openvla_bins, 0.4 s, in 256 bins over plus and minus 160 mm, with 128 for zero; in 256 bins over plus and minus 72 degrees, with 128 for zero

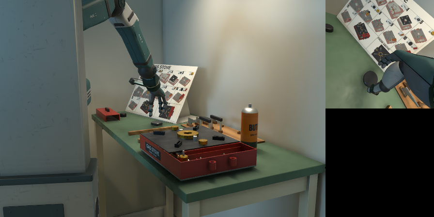R -30 16 1579, -7 97 24, 55 -17 82, 72, tips 15 4 124, 21 90 126, 4 90 125. Base. Camera 383, -1 -98 -19

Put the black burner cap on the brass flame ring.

129 141 131 128 129 128 190 128 128 128 128 128 128 128 128 128 128 128 128
